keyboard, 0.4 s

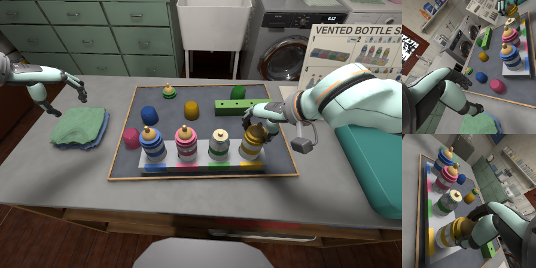R 136 349 256, 0 100 1, -67 -1 75, 43, tips 13 12 104, 17 67 105, 3 69 105. L -303 277 286, 0 100 0, -63 0 -78, 46, tips 12 -10 105, 18 -68 105, 3 -69 105. Base. Head 3 45. Camera 492, -1 81 59, 100 1 0

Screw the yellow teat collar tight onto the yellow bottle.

R> d1 q48 x15
